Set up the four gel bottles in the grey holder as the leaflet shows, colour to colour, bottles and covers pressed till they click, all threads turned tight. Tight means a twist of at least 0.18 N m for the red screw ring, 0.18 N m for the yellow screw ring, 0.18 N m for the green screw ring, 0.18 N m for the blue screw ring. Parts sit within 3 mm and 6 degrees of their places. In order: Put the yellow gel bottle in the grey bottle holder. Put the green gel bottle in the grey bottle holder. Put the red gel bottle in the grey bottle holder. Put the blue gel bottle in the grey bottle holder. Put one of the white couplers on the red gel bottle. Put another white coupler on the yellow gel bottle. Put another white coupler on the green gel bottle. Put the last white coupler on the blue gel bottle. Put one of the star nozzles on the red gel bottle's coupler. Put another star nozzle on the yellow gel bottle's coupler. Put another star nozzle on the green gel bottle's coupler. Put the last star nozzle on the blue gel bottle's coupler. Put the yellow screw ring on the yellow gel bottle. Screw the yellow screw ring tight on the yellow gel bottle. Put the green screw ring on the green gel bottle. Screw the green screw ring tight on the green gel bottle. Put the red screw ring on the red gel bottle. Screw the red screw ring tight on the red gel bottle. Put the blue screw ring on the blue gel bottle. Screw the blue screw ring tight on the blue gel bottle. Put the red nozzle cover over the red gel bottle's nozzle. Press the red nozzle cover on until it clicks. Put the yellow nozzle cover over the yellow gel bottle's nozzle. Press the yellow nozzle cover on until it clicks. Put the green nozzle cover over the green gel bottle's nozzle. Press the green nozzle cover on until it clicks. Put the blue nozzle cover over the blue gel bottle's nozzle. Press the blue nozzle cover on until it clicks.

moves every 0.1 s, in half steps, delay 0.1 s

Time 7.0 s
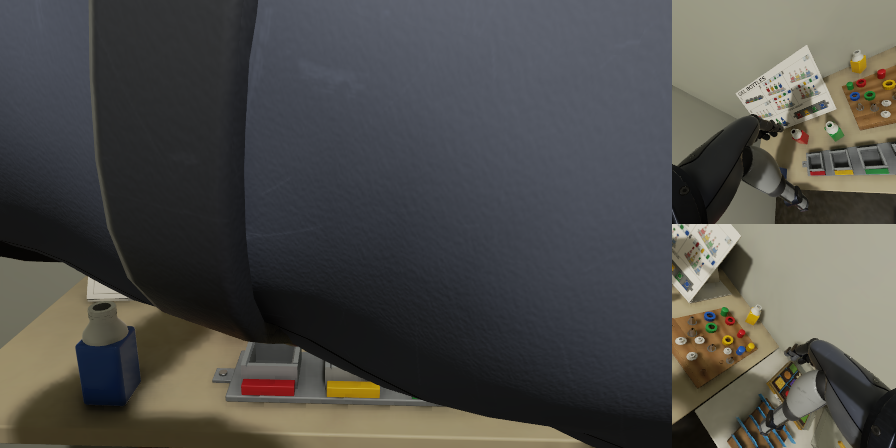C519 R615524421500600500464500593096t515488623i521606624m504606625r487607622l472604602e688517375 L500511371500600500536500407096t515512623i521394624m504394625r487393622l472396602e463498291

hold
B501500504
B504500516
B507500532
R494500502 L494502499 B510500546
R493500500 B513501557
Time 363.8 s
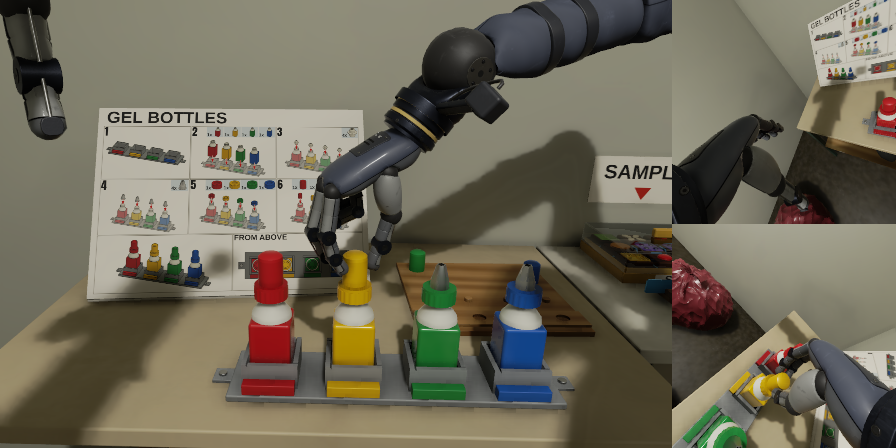C519 R508555382500600501402500481020t515528624i524564625m506563625r490543556l478542551e605485412 L456511327500600500574500433096t515512623i521394624m504394625r487393622l472396602e459499240

Rt500497500i500504500m500504500
Rt500496500i500505500m500504500
Rt500494500i500506500m500508500r500500503l500499504
Ri500505500r500499504l500499503
Rr500498507l501498505
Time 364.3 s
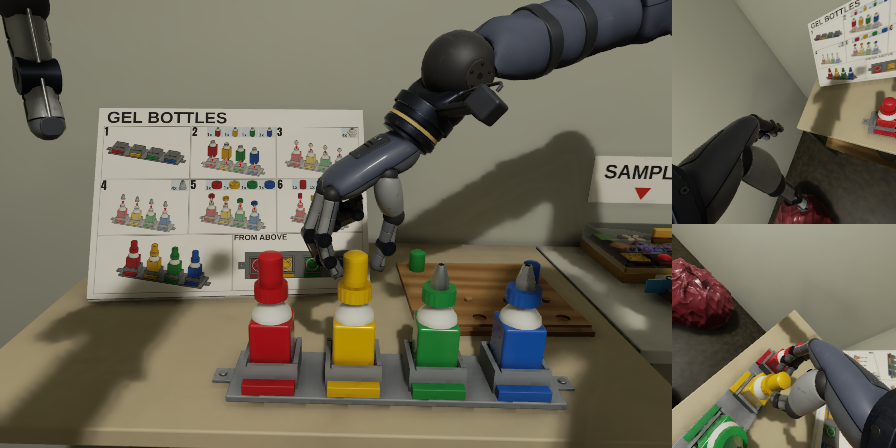C519 R508555382500600501402500481035t515522624i524572625m506572625r490542559l478541553e605485412 L456511327500600500574500433096t515512623i521394624m504394625r487393622l472396602e459499240

Rl500500503
R500498500r499500503l500500503
R500488500t500499500r500500502l500500503
R500476500r500500502l500500502
R500470500
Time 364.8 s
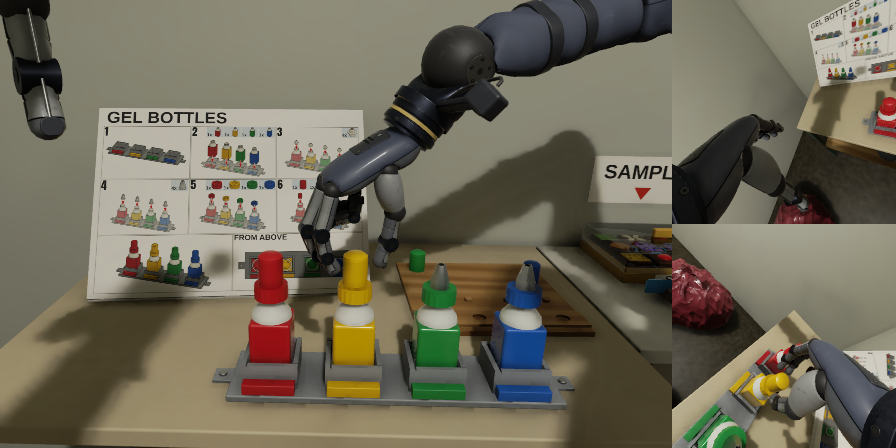C519 R508553382500600500402500481037t515521624i524573625m506573625r490541565l478540558e605485412 L456511327500600500574500433096t515512623i521394624m504394625r487393622l472396602e459499240

R500470500r500500501l501500501
R502482499
hold
R500500500l500499501
hold
Rt500504500i500497500m500496500
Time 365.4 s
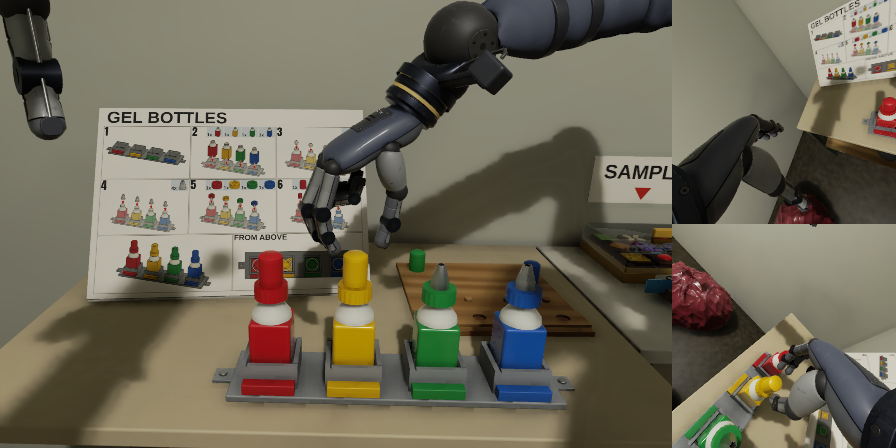C519 R508549382500600501402500481037t515520624i524573625m506573625r490541566l479539560e606483412 L456511327500600500574500433096t515512623i521394624m504394625r487393622l472396602e459499240

Rm500495500
Rt500504500i500496500m500495500
Rt500504500i500497500m500495500
Ri500497500m500495500
Rt500503500i500497500m500495500
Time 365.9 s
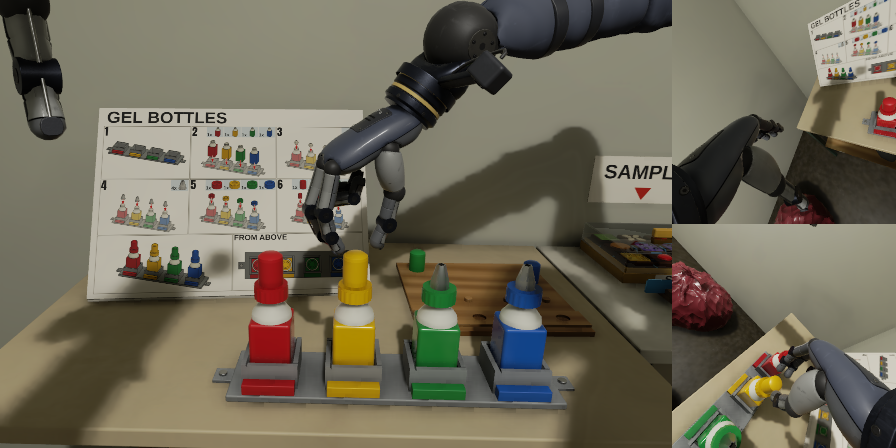C519 R508549382500600501402500481025t515526624i524568625m506566625r490541566l478539560e606484412 L456511327500600500574500433096t515512623i521394624m504394625r487393622l472396602e459499240

Rt500503500i500497500m500495500
Rt500504500i500497500m500495500
Rt500504500i500497500m500495500
Rt500504500i500496500m500495500
Rt500504500m500495500
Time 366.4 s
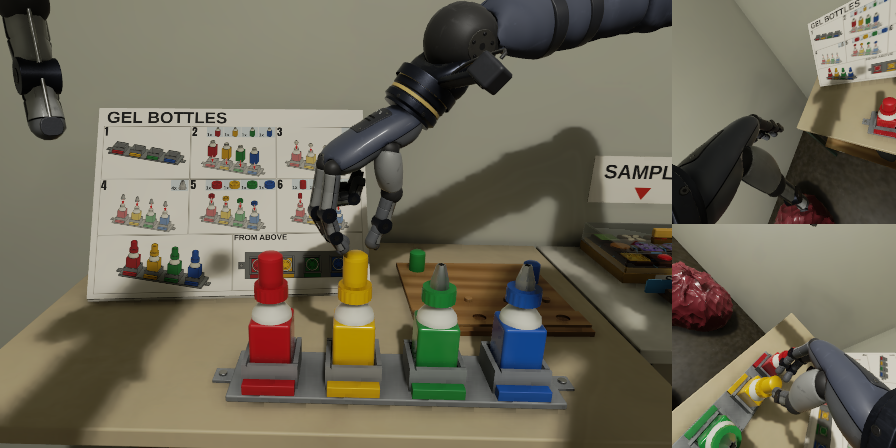C519 R508549382500600501402500481014t515531624i524563625m506558625r490541566l478539560e606484412 L456511327500600500574500433096t515512623i521394624m504394625r487393622l472396602e459499240

Rt500504500i500496500m500495500
Rt500504500i500496500m500495500
Rt500504500i500496500
Rt500504500i500496500
Rt500504500i500496500
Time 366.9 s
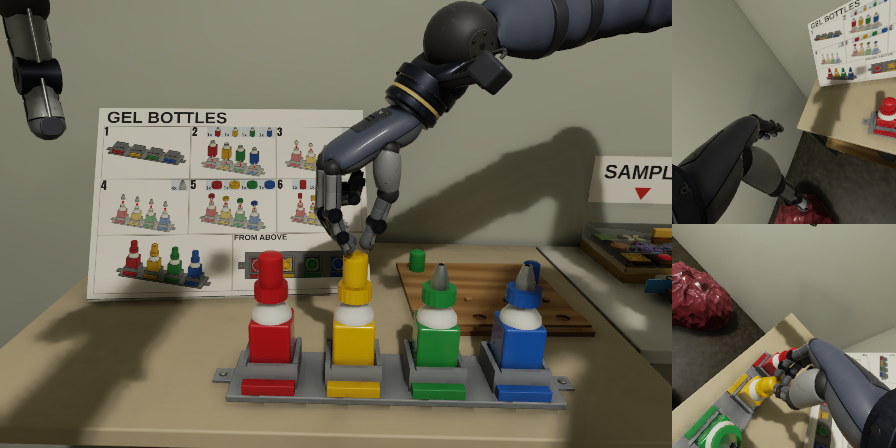C519 R508549382500600501402500481002t515537624i524557625m506551626r490541566l478539560e606484412 L456511327500600500574500433096t515512623i521394624m504394625r487393622l472396602e459499240

Rt500504500i500496500m500499500
Rt500504500i500496500
Rt500501500i499500500
Rt500506498i499498499m500496498r500500499l500500499
Rt501511496i499495498m500494497r500500497l501500497
Rt501514495i499493498m500493496
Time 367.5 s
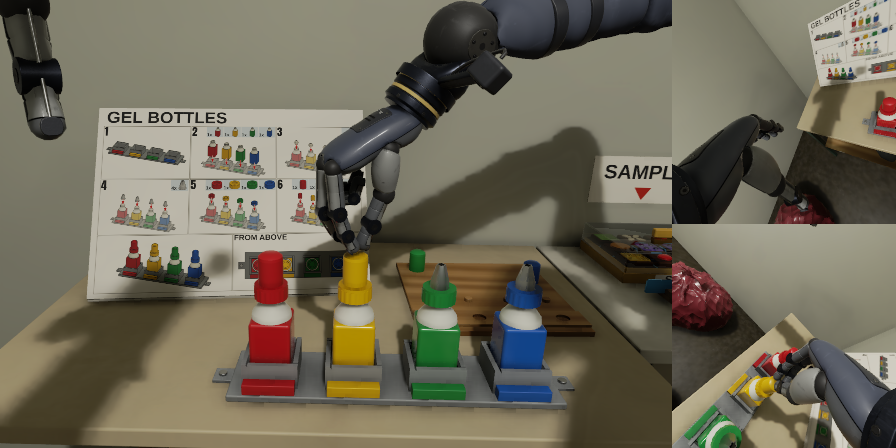C519 R508549382500600501402500481000t515542624i523553625m506550625r490541565l478539559e606484412 L456511327500600500574500433096t515512623i521394624m504394625r487393622l472396602e459499240

R500502500t500505498i500498499m500497498r500500497l501501497
Rt500502499i500499500m500499499r500500497l501500497
Rr500500497l500500498
R500508500i499499500r500501498l500501498
R502516499l500501499
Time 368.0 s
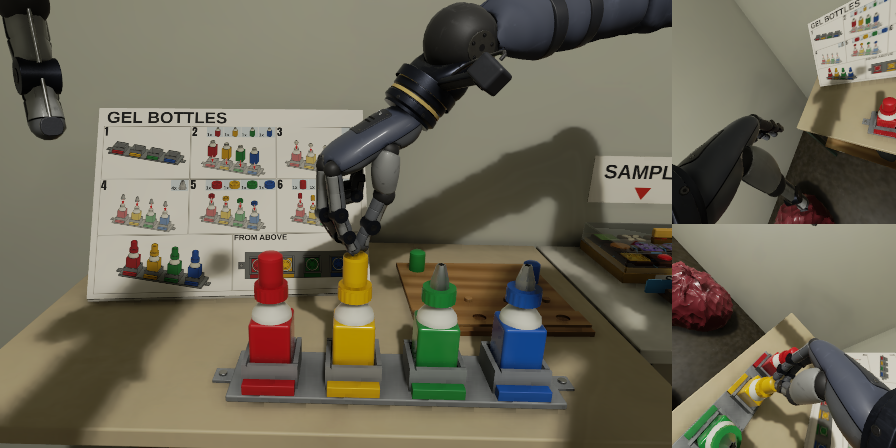C519 R508549382500600501402500481000t516542624i524552625m507550625r490540560l479539555e606484412 L456511327500600500574500433096t515512623i521394624m504394625r487393622l472396602e459499240

R503522501t500505499i499498499m499497499r500501500l500501500
R502530503t501510496i499496498m499495497
Rt501513495i499494498m499494497r499501498l500501499
R502528503l500501498
Rr500501497
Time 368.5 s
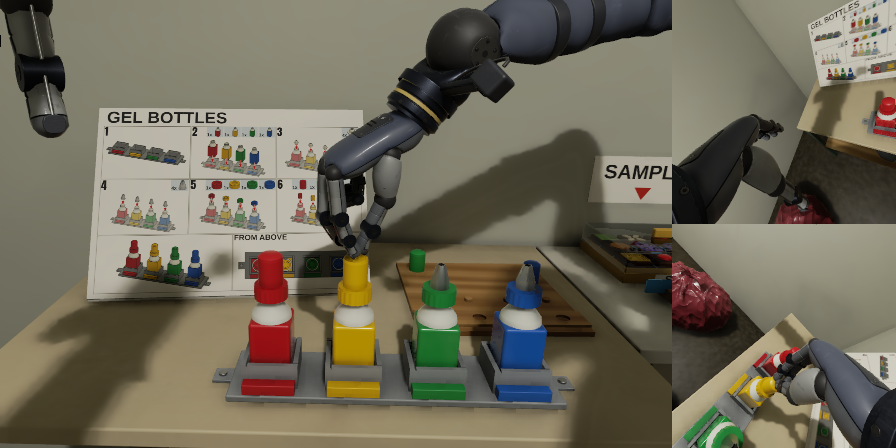C519 R508550382499600501402499481000t516543623i523551625m506549624r490542559l478541554e606485412 L457510327500600500574500433096t515512623i521394624m504394625r487393622l472396602e459499240

Rr500501498l500500498
Rr500501498
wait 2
R499530503
R499532503
R499534503
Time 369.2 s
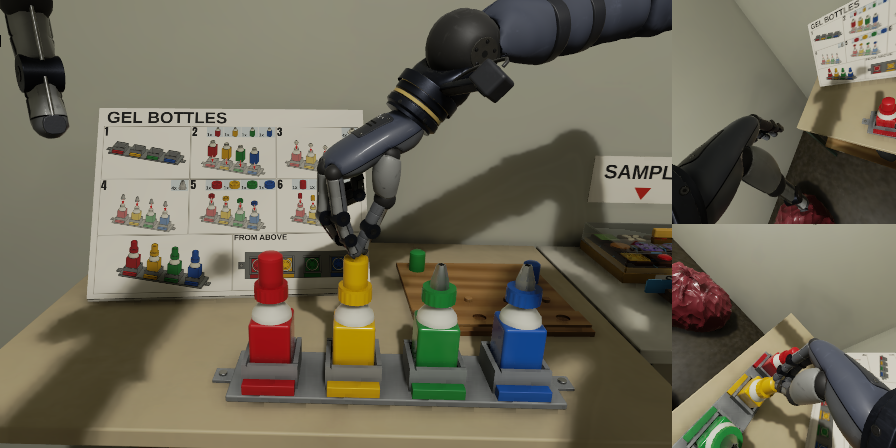C519 R508550382499600501402499481000t516543624i524550625m506549624r490543556l478541551e606485412 L457510327500600500574500433096t515512623i521394624m504394625r487393622l472396602e459499240

R499536503
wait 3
R499524503
R501512502
R501500502e501492497
R501490502e501492497
